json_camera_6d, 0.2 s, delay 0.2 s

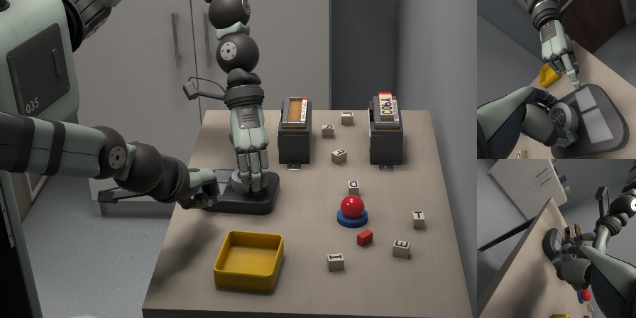R -51 91 1235, 33 79 52, 38 -62 69, 0, tips 28 65 80, 24 93 102, 5 34 53, -9 32 50. L 12 30 1299, 5 87 50, -17 -48 86, 51, tips 13 -6 105, 18 -69 105, 3 -70 105, -11 -66 102. Base. Camera 716, -6 -87 -50
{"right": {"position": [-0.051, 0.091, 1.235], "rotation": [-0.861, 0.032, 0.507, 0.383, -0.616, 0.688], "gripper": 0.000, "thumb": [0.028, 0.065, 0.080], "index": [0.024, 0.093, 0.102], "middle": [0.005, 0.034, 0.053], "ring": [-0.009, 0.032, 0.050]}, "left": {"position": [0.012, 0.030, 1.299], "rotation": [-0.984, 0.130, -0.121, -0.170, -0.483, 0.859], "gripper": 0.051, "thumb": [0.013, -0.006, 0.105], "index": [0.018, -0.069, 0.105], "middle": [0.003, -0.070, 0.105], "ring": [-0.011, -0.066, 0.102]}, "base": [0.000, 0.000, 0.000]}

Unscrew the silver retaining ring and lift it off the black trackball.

{"right": {"position": [-0.052, 0.096, 1.237], "rotation": [-0.864, 0.034, 0.503, 0.386, -0.597, 0.703], "gripper": 0.000, "thumb": [0.028, 0.065, 0.080], "index": [0.025, 0.088, 0.103], "middle": [0.005, 0.034, 0.053], "ring": [-0.009, 0.032, 0.050]}, "left": {"position": [0.014, 0.033, 1.297], "rotation": [-0.533, 0.449, -0.717, -0.844, -0.228, 0.485], "gripper": 0.035, "thumb": [0.014, -0.023, 0.104], "index": [0.018, -0.058, 0.104], "middle": [0.003, -0.063, 0.104], "ring": [-0.011, -0.062, 0.101]}, "base": [0.000, 0.000, 0.000]}
